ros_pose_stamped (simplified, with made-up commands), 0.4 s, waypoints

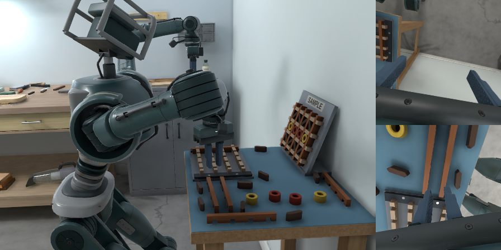R 336 -120 89, 0 1 -100, -92 -39 0, 21. L 307 394 281, 0 0 -100, 0 100 0, 110. Base. Camera 235 -1035 491, 3 96 -29, 100 -4 -3
right_pose: {position: {x: 0.3361, y: -0.1200, z: 0.0886}, orientation: {x: -0.835, y: 0.550, z: 0.001, w: 0.003}}
right_gripper: {position: 0.0211}
left_pose: {position: {x: 0.3067, y: 0.3937, z: 0.2808}, orientation: {x: -0.001, y: 1.000, z: -0.001, w: 0.000}}
left_gripper: {position: 0.1100}
base: {forward: 0.0000, left: 0.0000, turn_left: 0.000}

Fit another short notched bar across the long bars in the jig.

right_pose: {position: {x: 0.3272, y: -0.1896, z: 0.0707}, orientation: {x: -0.743, y: 0.669, z: 0.000, w: 0.000}}
left_pose: {position: {x: 0.3067, y: 0.3936, z: 0.2804}, orientation: {x: -0.001, y: 1.000, z: 0.000, w: 0.000}}
base: {forward: 0.0000, left: -0.0002, turn_left: 0.000}
